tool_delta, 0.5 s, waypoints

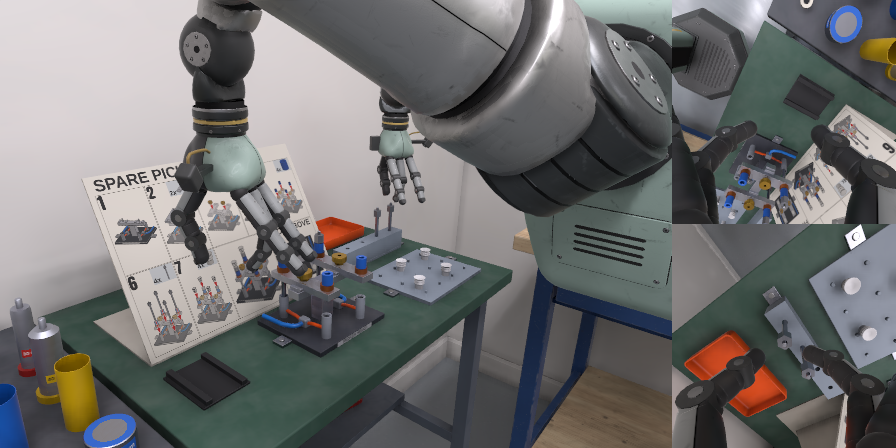R 134 322 1150, 0 100 0, 34 0 -94, 34, tips 0 -27 145, 23 102 129, 0 25 147, -23 102 129. L -127 240 568, -1 100 0, -96 -1 26, 50, tips 0 35 145, 23 -99 133, 0 -33 147, -23 -96 135. Base. Camera 463, 1 33 94, 100 -2 0

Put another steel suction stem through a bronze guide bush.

R501501530500500501473t500514498i500497503m500482497r500498502 L500500500500500500501t500500500i500495495m500499500r500496496 B500500500
